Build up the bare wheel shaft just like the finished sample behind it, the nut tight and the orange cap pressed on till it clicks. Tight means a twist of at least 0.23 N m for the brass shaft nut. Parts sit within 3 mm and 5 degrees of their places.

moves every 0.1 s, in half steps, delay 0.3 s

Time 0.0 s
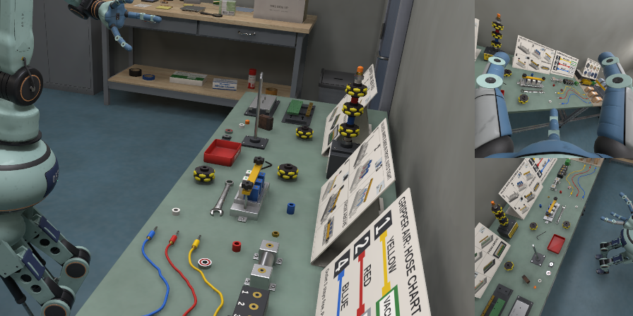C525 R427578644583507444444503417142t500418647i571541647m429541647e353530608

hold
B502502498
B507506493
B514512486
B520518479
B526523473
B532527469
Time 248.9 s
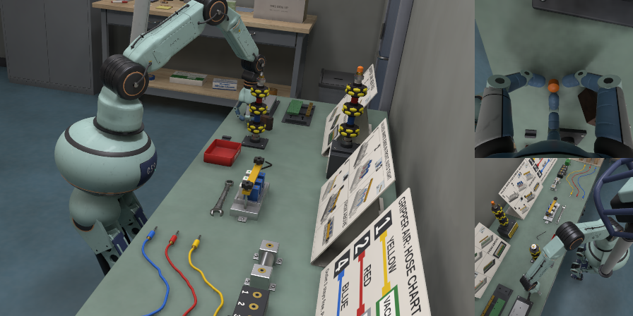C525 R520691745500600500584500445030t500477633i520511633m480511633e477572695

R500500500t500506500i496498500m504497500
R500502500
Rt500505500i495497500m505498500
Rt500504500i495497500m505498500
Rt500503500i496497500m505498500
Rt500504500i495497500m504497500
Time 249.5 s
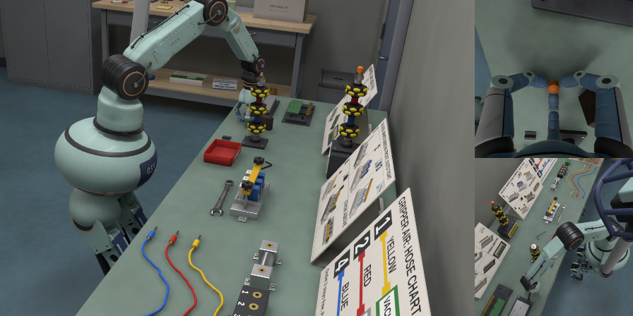C525 R520691745500600500584500445023t500481633i517510633m483510633e477572695

Rt500500499i498499498m502498498
Rt500502497i495497495m505497495
R500492500t500505495i492496493m508495493
R500480500t500506496i492496494m508495494
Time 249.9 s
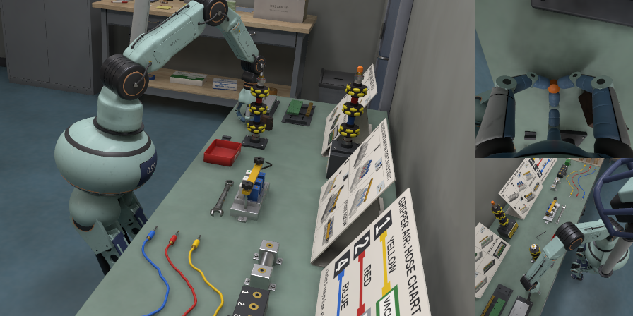C525 R520691745500600500584500445015t500485633i513507634m487508634e477572695

R500470500m508496495
R500464500
R500466500
R500472500
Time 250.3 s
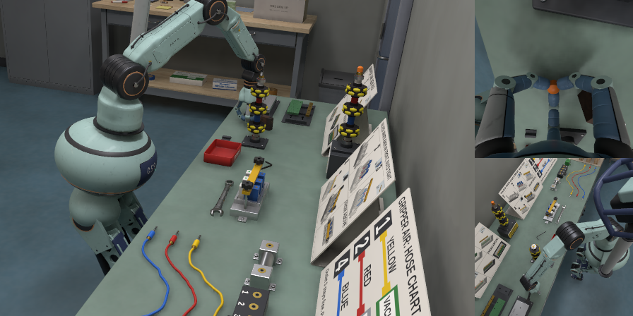C525 R520689745500600500584500445013t500485631i512507631m487507631e476571694

R500484500
hold
hold
R500480498502500498500t500507496i490495494m509494494
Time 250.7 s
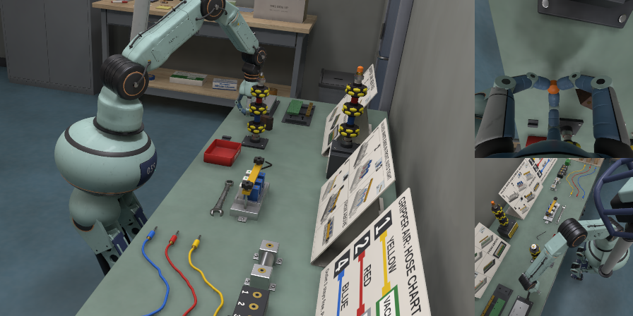C525 R520682745500600500583500445013t500485631i512507631m488507631e474567693

R501456492505500495500t500511493i485492489m515491489
R501430482510500488500t500512492i483491487m517490487
R501412472513500482500t500512492m517490486
R501404464517500477500
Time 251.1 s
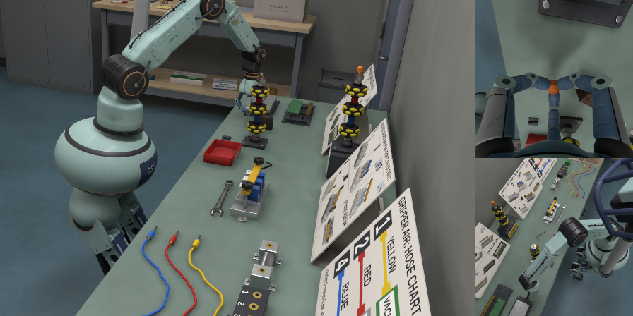C525 R521679745501600501584500445013t500485631i512507631m488507631e474566692

R504402458519500475500
R504402454516500479500
R505404450511502482500
R507408448504502489500
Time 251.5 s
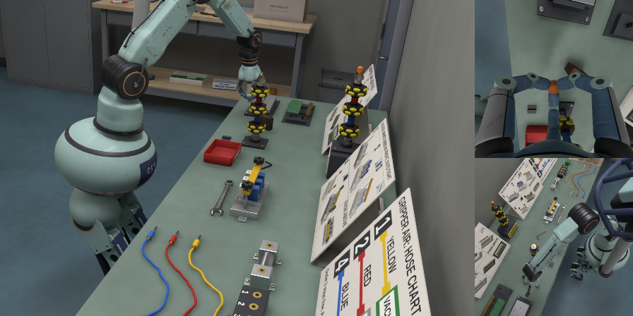C525 R521662740514598511583494445012t500486631i512507631m488507632e464551680

R508410445496500497500
R511412439490500508500
R512416435485500516500
R513422429482500523500
